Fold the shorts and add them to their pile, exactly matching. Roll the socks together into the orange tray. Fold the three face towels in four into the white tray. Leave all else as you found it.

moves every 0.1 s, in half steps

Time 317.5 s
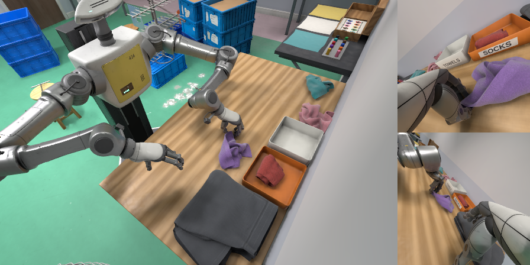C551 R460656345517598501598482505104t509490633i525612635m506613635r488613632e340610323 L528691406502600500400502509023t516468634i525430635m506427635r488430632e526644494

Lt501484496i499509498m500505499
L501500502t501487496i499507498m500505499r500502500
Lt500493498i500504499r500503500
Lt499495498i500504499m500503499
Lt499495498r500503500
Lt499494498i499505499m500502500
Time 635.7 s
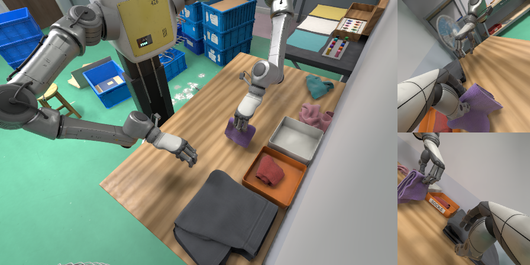C551 R480664355536592483583461461040t514523634i525579636m507579636r489579632e371581348 L535661392498600497557504582006t517458633i525436636m506435636r489441632e571565483

Re497510499 Lt501486495e499512503
Re496512500 Lt501486495e498512505
Re496514500 Lt501486495e497514503
Re494514501 Lt501486495e498516505
Re494514501 Lt501486495e498516505
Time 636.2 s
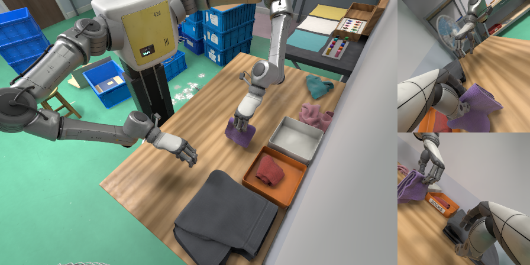C551 R480664355536592483583461461040t514523634i525579636m507579636r489579632e369584348 L535661392498600497557504582006t517458633i525436636m506435636r489441632e571568485

Re496512502 Lt501486495e498516505
Re496512502 Lt501486495e497516503
Re496514502 Lt501486495e497516503
Re496512502 Lt501486495e497516503
Re497512503 Lt501486495e497516503
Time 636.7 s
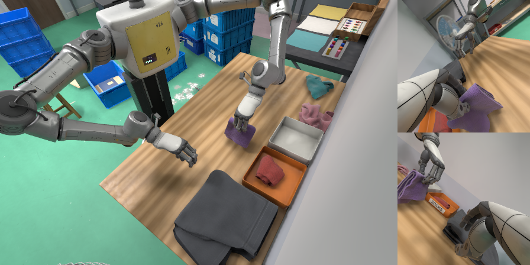C551 R480664355536592483583461461040t514523634i525579636m507579636r489579632e367587348 L535661392498600497557504582006t517458633i525436636m506435636r489441632e570570487

Re497512503 Lt501486495e495518504
R499500503e497514503 Lt501486495e495518504
Re499512503 L499500503t501486495e497516503
Re501508502 Lt501486495e498514501
Lt501486495
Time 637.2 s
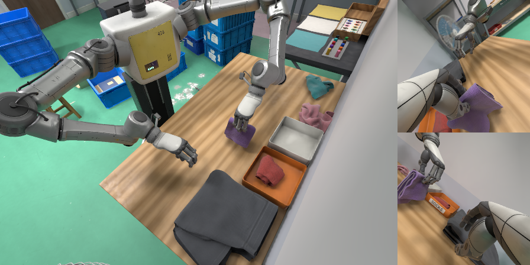C551 R480664355536592483583461461040t514523634i525579636m507579636r489579632e365589350 L535661392498600497557504582006t517458633i525436636m506435636r489441632e569573488

Lt501486495
Lt501486495
Lt501486495
Lt501486495
Lt501486495
Lt501486495
Lt501486495
Lt501486495
Lt501486495
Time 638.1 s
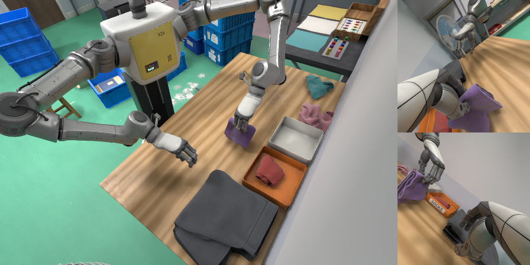C551 R480664355536592483583461461040t514523634i525579636m507579636r489579632e365589350 L535661392498600497557504582006t517458633i525436636m506435636r489441632e569573488

L507494495t501486495
L515484485t501486495
L525476472t501486495
L532468462498502501500t501486495
L538466457t501486495
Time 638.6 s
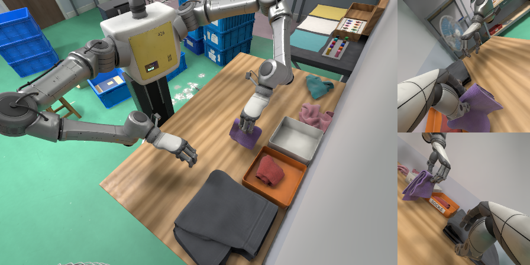C551 R480664355536592483583461461040t514523634i525579636m507579636r489579632e365589350 L541656385497600497558504581006t517458633i525436636m506435636r489441632e569574486

L544466455t501486495
L543470453t501486495
L542478456497500499500t501486495
L543486459t501486495
L544492461t501486495
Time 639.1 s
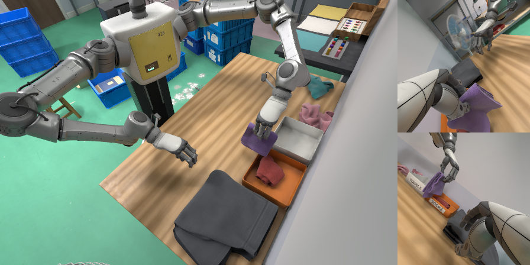C551 R480664355536592483583461461040t514523634i525579636m507579636r489579632e365589350 L553650373497600496558505581006t517458633i525436636m506435636r489441632e566577478

L544496461498500501500t501486495
L548498460t501486495
L551496461t501486495
L549496462t501486495
L544496466497498499500t501486495
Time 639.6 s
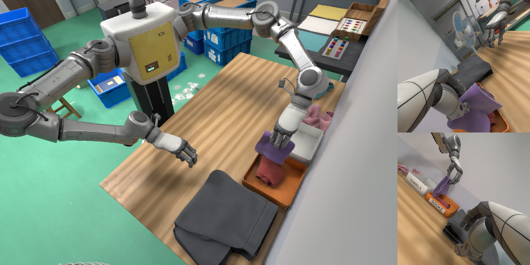C551 R480664355536592483583461461040t514523634i525579636m507579636r489579632e365589350 L565650362496600495558506581006t517458633i525436636m506435636r489441632e562586466

L541498469t501486495
L535500476t501486495
L527498482498500501500t501486495
L519502494t501486495
L516510506496500502500t501486495
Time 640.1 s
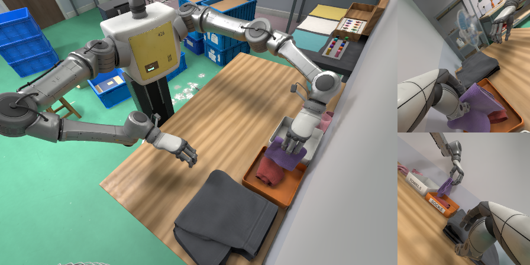C551 R480664355536592483583461461040t514523634i525579636m507579636r489579632e365589350 L573650357496600494558507581006t517458633i525436636m506435636r489441632e555596456

L519522518494500502500t501486495
L521532528494500502500t501486495
L523536534494500502500t501486495m500507497
L524536535493500503500t501486495
L522532536493500505500t501486495
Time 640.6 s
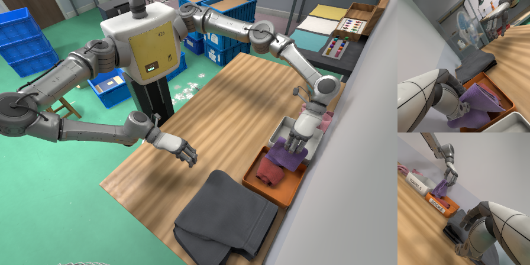C551 R480664355536592483583461461040t514523634i525579636m507579636r489579632e365589350 L579658362493599490558512581006t517458633i525436636m506435636r489441632e560601462

L520528535493500505500t501487495
L520526535493500505500t501487495
L520524535492500506500t501487496
L520522537492500506500t501487496
L520520535493500505500t501487496
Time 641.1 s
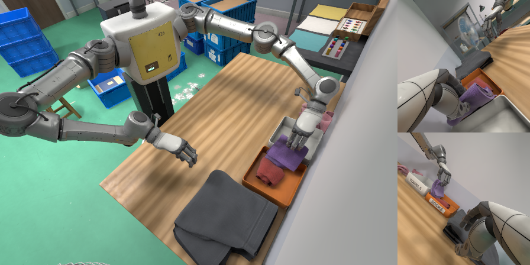C551 R480664355536592483583461461040t514523634i525579636m507579636r489579632e365589350 L585666371488598483557521580006t517458633i525436636m506435636r489441632e565607470

L519520533495500504500t501487495
L518518531495500504500t501487495
L518518531495500504500t501487495
L518518531495500504500t501486495
L515518530494500502500t501486495
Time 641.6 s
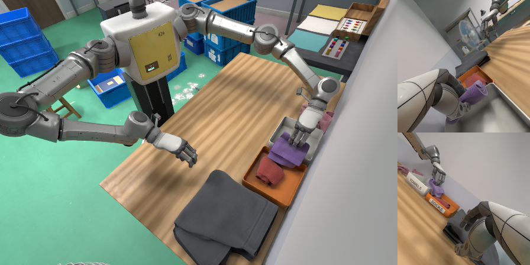C551 R480664355536592483583461461040t514523634i525579636m507579636r489579632e365589350 L589671378485597479556526579006t517458633i525436635m506435636r489441632e568612476

L515518530496500502500t501486495
L516518528t501486495
L516520526t501486495
L513520525t501486495
L511522526t501487496
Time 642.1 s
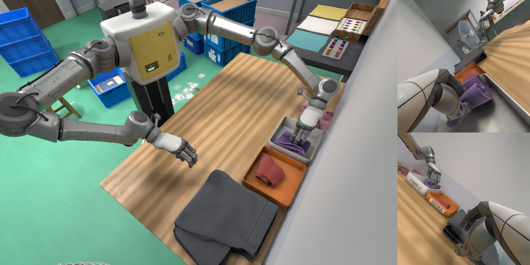C551 R480664355536592483583461461040t514523634i525579636m507579636r489579632e365589350 L594677385484596477556528578006t517458633i525436636m506435636r489441632e569616480

L512522523t501487496
L511520521t501487495
L509520520t501487495
L509518520t501487495
L508514518502500499500t501487495
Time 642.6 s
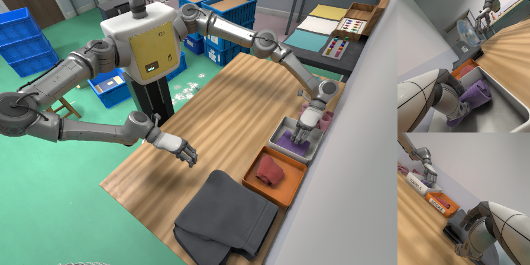C551 R480664355536592483583461461040t514523634i525579636m507579636r489579632e365589350 L597682389484596477556528578006t517458633i525436636m506435636r489441632e568620481

L507514517504500498500t501487496
L505512515503500497500t501486496
L505510515503500497500t501486495
L505506515503500497500t501486495
L505506515505500496500t501486495r500502500
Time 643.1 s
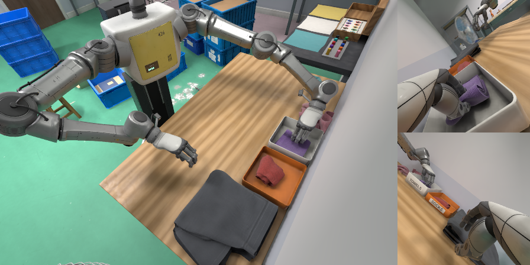C551 R480664355536592483583461461040t514523634i525579636m507579636r489579632e365589350 L600685392486597480556524579006t517458633i525436636m506435636r489441632e568622482

L504504514t501486495
L503500512504500498500t501486495
L500500511t501486495
L498498505502500499500t501486495r500501499
Lt501486495
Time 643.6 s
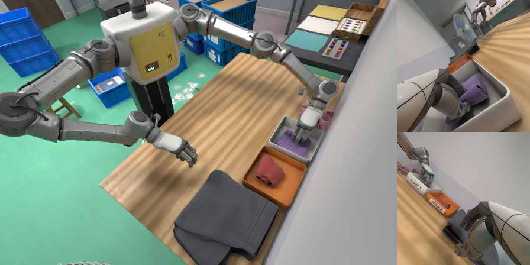C551 R480664355536592483583461461040t514523634i525579636m507579636r489579632e365589350 L601686394488598483557521580006t517458633i525436635m506435636r489442632e568621482

Lt501486495
Lt501486495
Lt501486495
L495498504t501486495
L493498505t501486495
Lt501486495
Lt501486495
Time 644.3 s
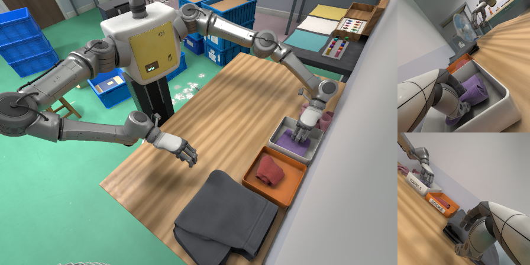C551 R480664355536592483583461461040t514523634i525579636m507579636r489579632e365589350 L601686394488598483557521580006t517458633i525436635m506435636r489442631e569621483

Lt501486495
Lt501486495
Lt501487495
Lt500492497i499507498m500505498r500498500
Lt499501499i500502499m500501498r500494500
Lt499506501i500498500m500499499r500492500
Lt499506501i500498500
Lt499505501i500498500m500499500
Lt499503500
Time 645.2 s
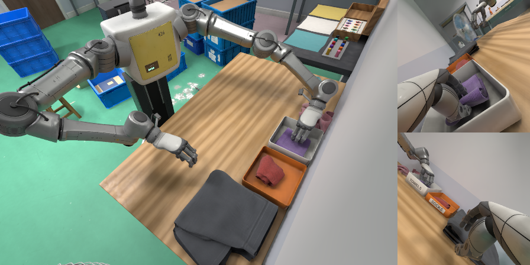C551 R480664355536592483583461461040t514523634i525579636m507579636r489579632e365589350 L601686394488598483557521580015t516466634i525434636m506434635r489433631e569621482

Lr500499500
Lt500499500
hold
Lt500501500i500498500m500498500r500498500
L494496501t500501500
L493496499
L493496499t500502500i500497500m500497500r500497500
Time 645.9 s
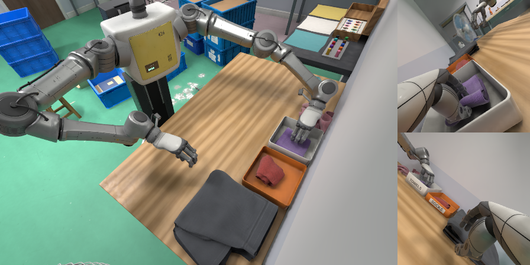C551 R480664355536592483583461461040t514523634i525579636m507579636r489579632e365589350 L600686394488598483557521580019t516467635i525431635m506432635r489431632e569621482

L493496499t500501500i500499500m500498500r500498500
L493496499t499504500i500496500m500495500r500496500
L495494498t500501500i500499500m500499500r500499500
L496490500498500501500t499504500i500496500m500496500r500496500
L497486503t500501500i500499500m500499500r500499500
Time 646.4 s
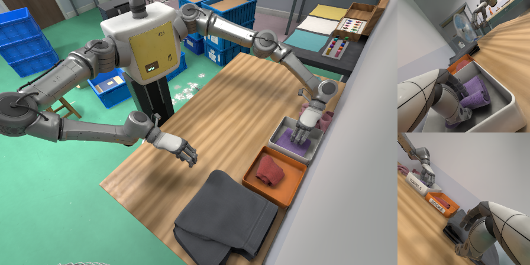C551 R480664355536592483583461461040t514523634i525579636m507579636r489579632e365589350 L600685393488598483557521580027t515471635i525428635m506427635r489427632e569620482

L499480507496500502500t499503500i500497500m500497500r500497500
L499476507496500502500t500501500i500499500m500499500r500499500
L501472506496500502500t500503500i500497500m500497500r500497500
L499472507t500501500i500499500m500499500r500499500
L496468506t500503500i500498500m500498500r500498500
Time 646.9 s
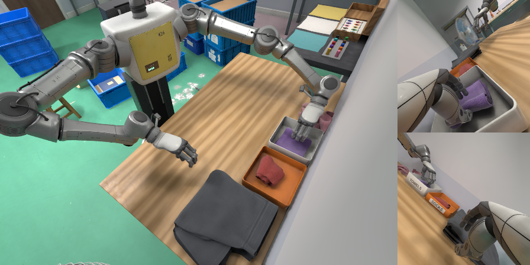C551 R480664355536592483583461461040t514523634i525579636m507579636r489579632e365589350 L600680393487597480557524579034t514474635i525424635m506424635r488423632e571617485

L494464507500498500500t500501500m500499500r500499500
L494460507502496499500t500502500i500498500m500498500r500498500
L492458506504496498500m500499500r500499500e508460509
L488456507504496498500t500502500i500498500m500499500r500499500
L487456510504496498500i500499500
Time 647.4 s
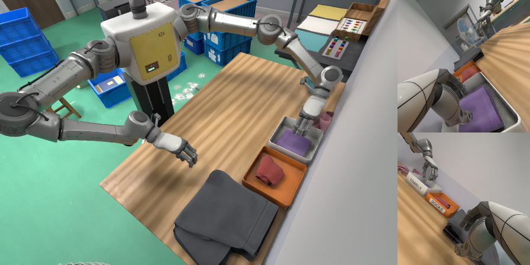C551 R480664355536592483583461461040t514523634i525579636m507579636r489579632e365589350 L599671394488598482555522581037t514476635i525422635m506422635r488422632e574606491

L484452518504492498500t500502500i500499500m500499500r500499500
L480450524502488499500m500499500
L476446534502482499500i500499500m500498500r500498500
L474448540502482499500
L476454536502484499500t500501500i500499500
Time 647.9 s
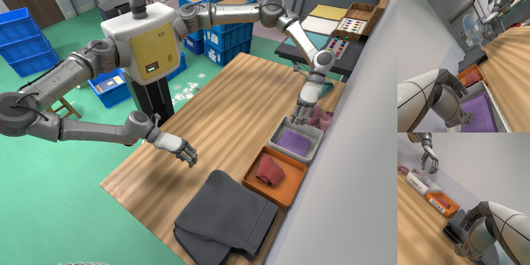C551 R480664355536592483583461461040t514523634i525579636m507579636r489579632e365589350 L594658401492598483545518588041t514478634i525421635m506420635r488419632e577592506

L481466526502486499500
L488482514
hold
hold
hold
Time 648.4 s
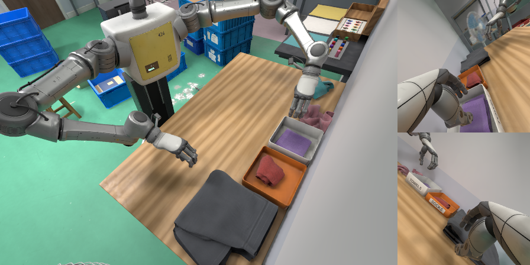C551 R480664355536592483583461461040t514523634i525579636m507579636r489579632e365589350 L592654404493598484539517590042t514479634i525420635m506420635r488419632e576587511

hold
hold
L499498503
L501498502
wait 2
L497498503
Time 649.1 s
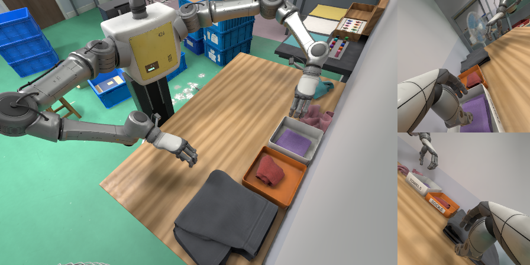C551 R480664355536592483583461461040t514523634i525579636m507579636r489579632e365589350 L592654404493598484539518590042t514479634i525420635m506420635r488419632e576587511

L497500512498494501500
L496502526496488502500t500501500i500499500m500499500r500499500
L494502537494484501500
L493504544492482501500
L494506551492480501500
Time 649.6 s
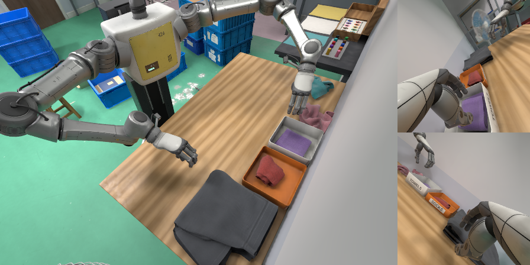C551 R480664355536592483583461461040t514523634i525579636m507579636r489579632e365589350 L591654411495598479530521593044t514479634i525419636m506419635r488418632e577587522

L493508555492476501500
L494508557492474501500
L495508559491474504500
L499508557492474501500
L501508554494474501500
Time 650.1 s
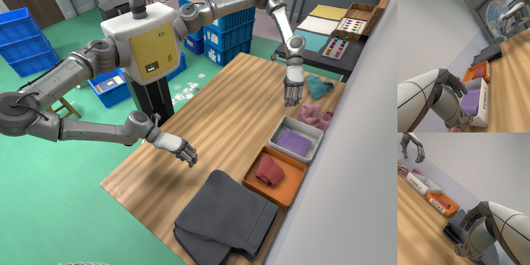C551 R480664355536592483583461461040t514523634i525579636m507579636r489579632e365589350 L590657425499596471507529596044t514479634i525419636m506419635r488418632e574587541

L506508550496476500500
L509508546496476502500
L516508543498476501500
L522508541500476500500
L524506540500476500500
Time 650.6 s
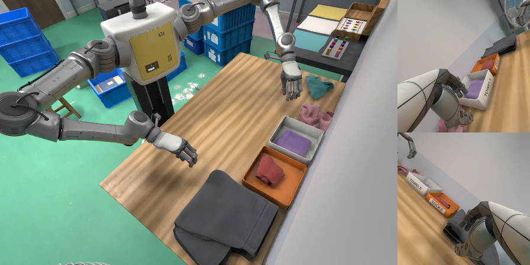C551 R480664355536592483583461461040t514523634i525579636m507579636r489579632e365589350 L594659436505595469486531594044t514479634i525419636m506419635r488418632e570586553

L526506541500474500500
L529508542500474500500
L533508542500474500500
L535508541500472500500
L535508541500472500500
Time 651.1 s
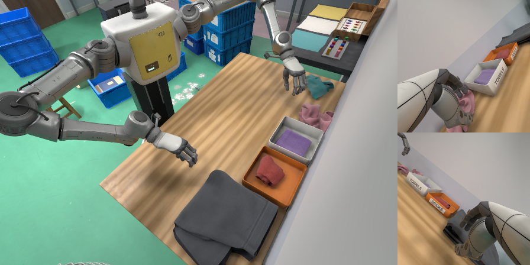C551 R480664355536592483583461461040t514523634i525579636m507579636r489579632e365589350 L603662447512595471464531588044t514479634i525419636m506419635r488418632e566585560

L535508540500474500500
L535508540502474499500
L534508538501474497500
L532506534499476498500
L530508535500478500500
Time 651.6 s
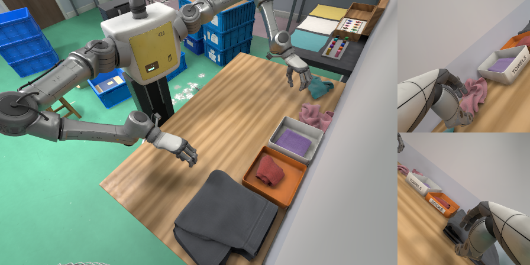C551 R480664355536592483583461461040t514523634i525579636m507579636r489579632e365589350 L613664457518595475445531577044t514479634i525419636m506419635r488418632e564584563

L529506531502478499500
L525504526502480499500
L521504524499484498500
L518502521499486498500
L513502516500488500500
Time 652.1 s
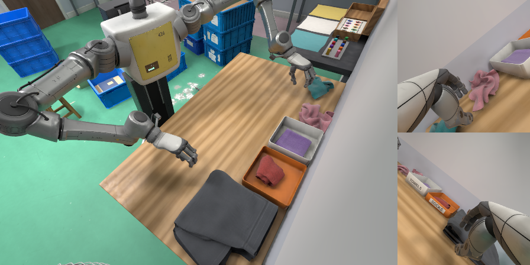C551 R480664355536592483583461461040t514523634i525579636m507579636r489579632e365589350 L620666464522595478433531567044t514479634i525419636m506419635r488418632e564584564

L506500508
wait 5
L497498499
hold
hold
hold
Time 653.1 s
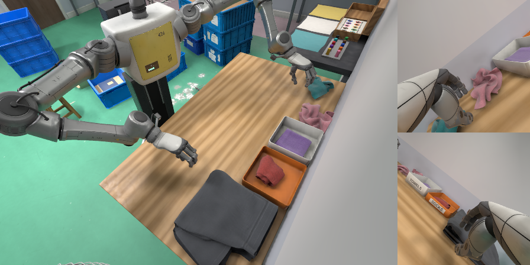C551 R480664355536592483583461461040t514523634i525579636m507579636r489579632e365589350 L621666465522595479431531565044t514479634i525419636m506419635r488418632e564584564

L500500496500492500500
L502504490501486502500i500501500m500501500r500501500
L505506487502480506500
L507508486503474507500t500499500
L508510483503470507500m500501500e521500454
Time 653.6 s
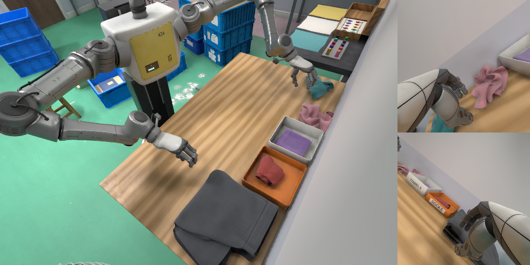C551 R480664355536592483583461461040t514523634i525579636m507579636r489579632e365589350 L622668462521596484420527553043t514479634i525420635m506420635r488419632e566585560

L509510481505466507500t500498500r500501500
L511510480505464507500i500501500m500501500
L508514479504464509500i500502500m500501500r500502500
L510516478504464509500
L510516478506462508500t500499500m500501500
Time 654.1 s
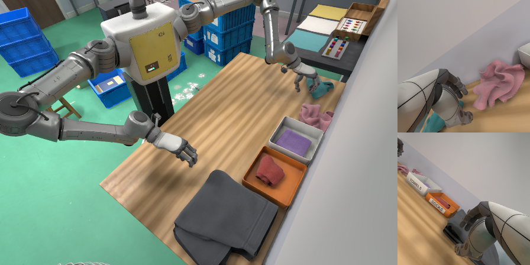C551 R480664355536592483583461461040t514523634i525579636m507579636r489579632e365589350 L625673457517598493405518526040t514478634i525422635m506421635r488421632e572586546

L511514480505464507500m500501500
L509514481503466507500t500498500i500501500m500501500r500501500
L508516483503468507500m500501500
L507516486503472507500i500501500m500501500r500501500e512508436
L508516488502476506500m500501500
